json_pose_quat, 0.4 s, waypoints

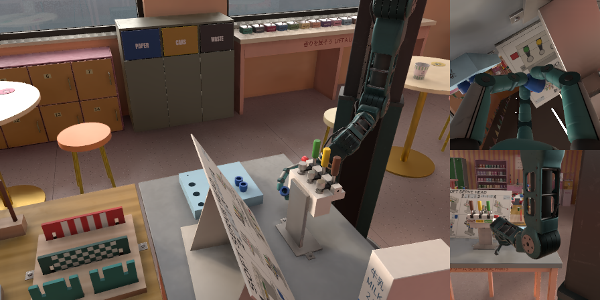R 445 -203 85, 78 -56 -28, 48 26 84, 12, tips 0 -5 146, 16 9 151, -16 10 151. Base. Camera 1307 -59 750, -80 -31 -52, -36 93 0
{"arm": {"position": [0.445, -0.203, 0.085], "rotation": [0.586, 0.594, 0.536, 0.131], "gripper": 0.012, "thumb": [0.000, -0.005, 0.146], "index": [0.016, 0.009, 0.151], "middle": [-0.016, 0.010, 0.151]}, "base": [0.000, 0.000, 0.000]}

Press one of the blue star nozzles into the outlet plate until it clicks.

{"arm": {"position": [0.463, -0.171, 0.087], "rotation": [0.650, 0.615, 0.406, 0.186], "gripper": 0.000, "index": [-0.001, -0.001, 0.142], "middle": [0.001, -0.001, 0.142]}, "base": [0.000, 0.000, 0.001]}
